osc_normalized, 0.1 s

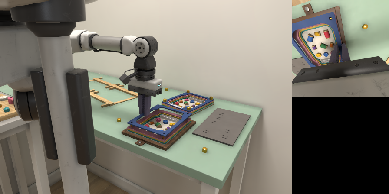R 497 -198 49, 0 0 -100, 35 94 0, 11. Base. Camera -205 -377 371, 91 23 -35, 25 -97 1

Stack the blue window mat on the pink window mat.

[0.000, 0.000, -0.019, 0.000, 0.000, 0.000, 0.89, 0.000, 0.000, 0.000]
